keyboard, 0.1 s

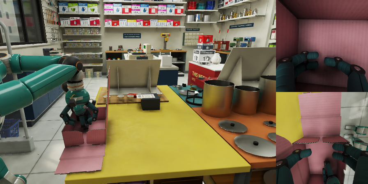R -229 331 663, 5 100 2, -99 5 -13, 48, tips 0 -33 129, 12 32 131, -12 32 130. L -256 433 831, 25 96 11, 13 8 -99, 12, tips 0 13 125, 12 -16 130, -12 -15 126. Base. Camera 1254, 0 29 96, 100 0 0

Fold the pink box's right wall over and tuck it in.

R> a10 r3 s23 i1 l5 x1 L> s1 z4
